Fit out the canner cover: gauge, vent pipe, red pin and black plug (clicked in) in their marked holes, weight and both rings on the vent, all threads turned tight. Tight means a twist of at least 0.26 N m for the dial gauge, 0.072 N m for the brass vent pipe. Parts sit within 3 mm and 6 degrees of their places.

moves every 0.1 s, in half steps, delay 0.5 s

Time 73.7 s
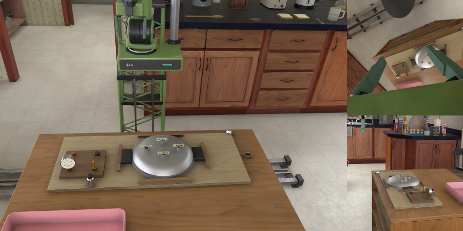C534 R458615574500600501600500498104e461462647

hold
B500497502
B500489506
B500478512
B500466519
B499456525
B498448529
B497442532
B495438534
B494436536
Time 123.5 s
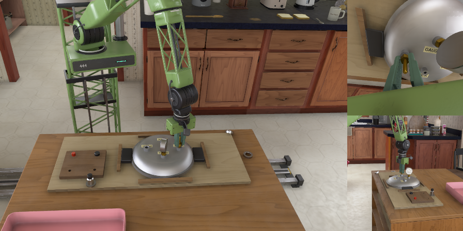C534 R515707498500600500413500451017e482540538

R500502500500558500500
R500502500500576500500
R500502500500584500500
R500502500500586500500
R500502500500586500500
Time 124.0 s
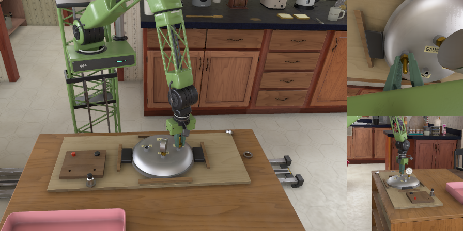C534 R515707498500600500407500462017e483540538

R500502500500586500500
R500502500500584500500
R500502500499584498500
R500502500499586498500
R500502500500586500500
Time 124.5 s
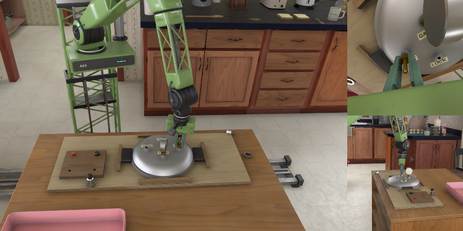C534 R515707498500600500406500535017e483540538

R500502500500584500500
R502502499500584500500
R502502499500586500500
R502502499499586498500
R499502498500586500500
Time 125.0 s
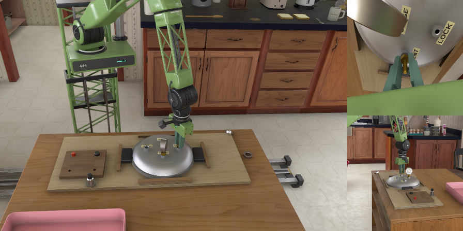C534 R515707498500600500458500591017e483540538

R499502498500584500500
R501502498500584500500
R502502499500586500500
R501502498500586500500
R501502498500586500500
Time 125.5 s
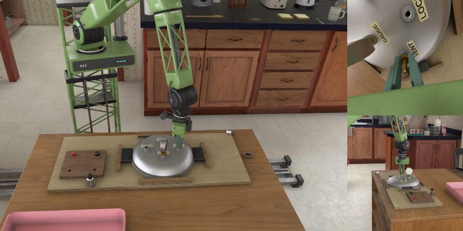C534 R515707498500600500535500594017e483540538

R499502498500586500500
R499502498500584500500
R499502498500584500500
R499502498500586500500
R499502498500586500500
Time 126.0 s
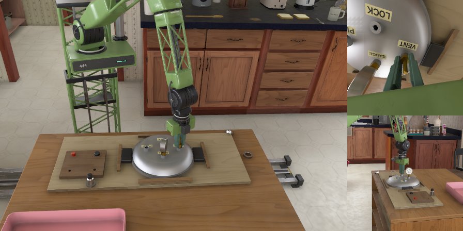C534 R515707498500600500587500549017e483540538

R499502498500584500500
R499500498500584500500
R499500498500586500500
R499500498500586500500
R499500498500586500500
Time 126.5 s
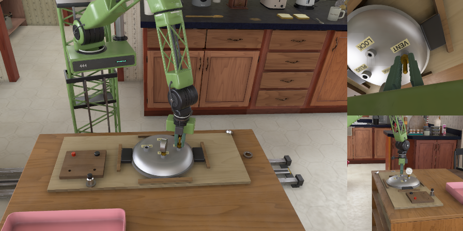C534 R515707498500600500594500466017e483540538

R499500498500586500500
R499500498500584500500
R498500499500584500500
R498500499500586500500
R498500499500586500500
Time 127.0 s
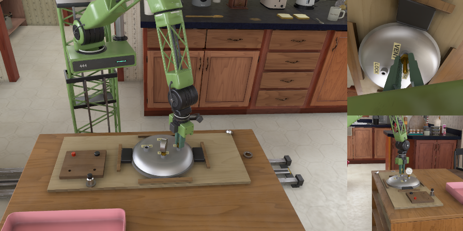C534 R515707498500600500549500413017e483540538

R498500499500582500500
R498500501500566500500
R498500501500548500500
R498500501500526500500
hold
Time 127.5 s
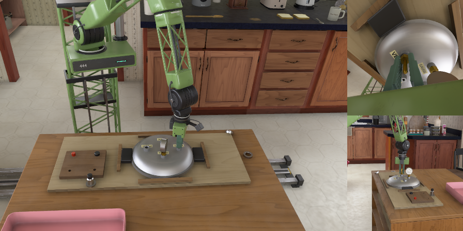C534 R515707498500600500473500404017e483540538

hold
R498500501500498500513
hold
hold
R500498500500496500500
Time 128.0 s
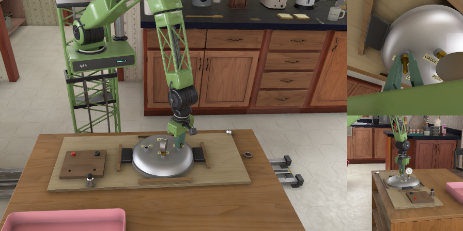C534 R515707498500600500434500425017e483540538

R500498500500484500500
R500500500500466500500
R500502500500444500500
R500500500500428500500
R500500500500420500500
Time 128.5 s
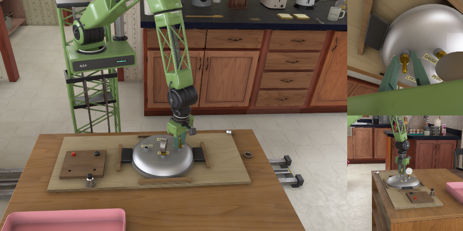C534 R515707498500600500434500425030e483540538

R500500500500418500500
R500500500500418500500
R500500500500418500500
R500500500500418500500
R500500500500418500500
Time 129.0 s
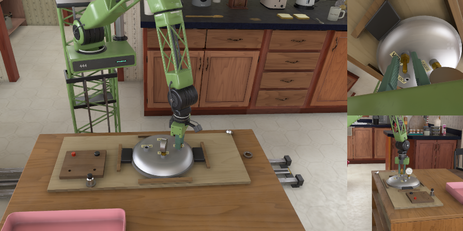C534 R515707498500600500474500403030e483540538

R500500500500416500500
R500500500500416500500
R500500500500418500500
R500500500500418500500
R500500500500418500500
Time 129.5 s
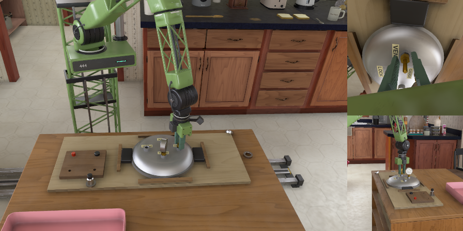C534 R515707498500600500548500412030e483540538

R500500500500418500500
R500500500500418500500
R500500500500418500500
R500500500500418500500
R500500500500418500500
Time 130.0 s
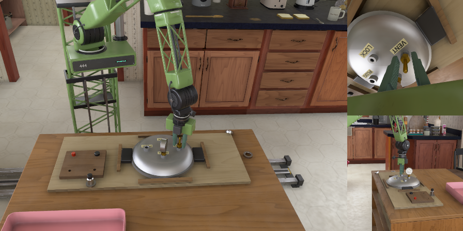C534 R515707498500600500597500477030e483540538

R500500500500418500500
R500500500500418500500
R500500500500418500500
R500500500500416500500
R500500500500416500500
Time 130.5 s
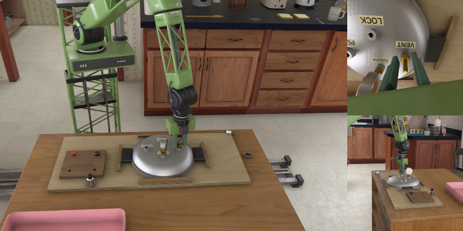C534 R515707498500600500590500543030e483540538

R500500500500418500500
R500500500500418500500
R500500500500418500500
R500500500500418500500
R500500500498418501500
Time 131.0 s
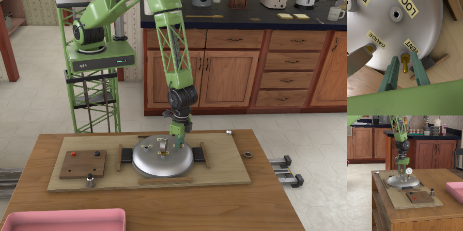C534 R515707498500600500535500594030e483540538

R500500500500418500500
R500500500500418500500
R500500500500418500500
R500500500500418500500
R500500500500428500500
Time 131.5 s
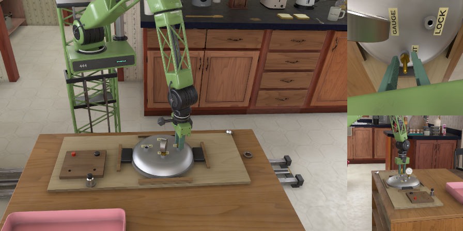C534 R515707498500600500454500589030e483540538

R500500500500444500500
R500500500500464500470
R500500500500484500500
hold
hold
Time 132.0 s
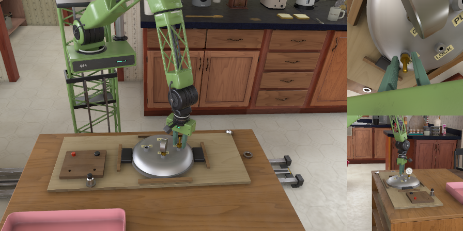C534 R515707498500600500409500541030e483540538

R500500500499510498500
R500502500499524498500
R500502500500546500500
R500502500500566500500
R500502500500578500500
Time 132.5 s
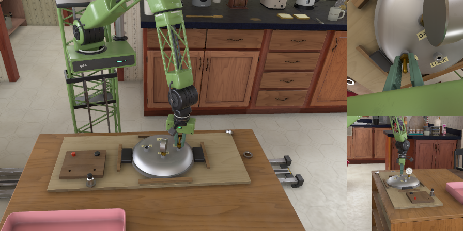C534 R515707498500600500402500520017e483540538

R500502500500582500500
R500502500500582500500
R500502500500582500500
R500502500500584500500
R500502500500584500500
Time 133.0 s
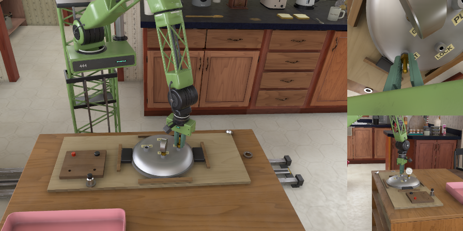C534 R515707498500600500417500555017e483540538

R500502500500582500500
R500502500500582500500
R500502500500582500500
R500502500500582500500
R500502500500582500500
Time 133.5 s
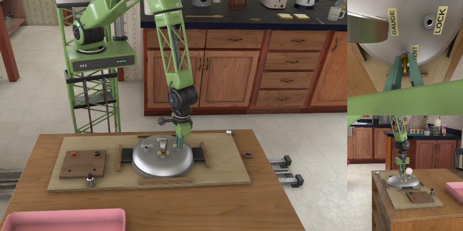C534 R515707498500600500485500599017e483540538

R500502500500582500500
R500502500500582500500
R500500500500582500500
R500500500500582500500
R500500500500584500500
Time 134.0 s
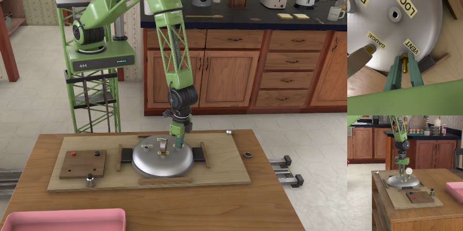C534 R515707498500600500551500586017e483540538

R500500500500584500500
R500500500500582500500
R500500500500582500500
R500500500500582500500
R500500500500582500500
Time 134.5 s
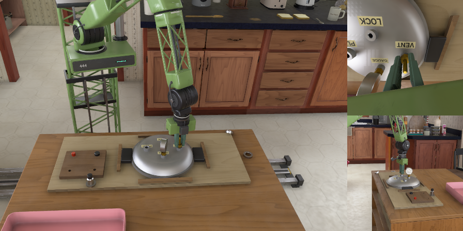C534 R515707498500600500596500528017e483540538

R500500500500582500500
R498500501500582500500
R498500501500582500500
R498500501500582500500
R500500500500582500500
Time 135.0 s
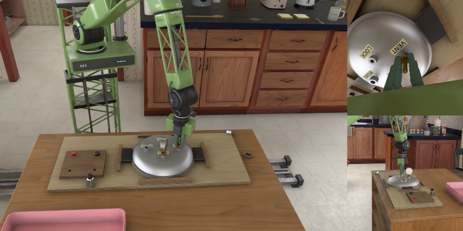C534 R515707498500600500589500454017e483540538

R498500501500584500500
R498500501500584500500
R498500501500582500500
R498500501500582500500
R498500501500580500500
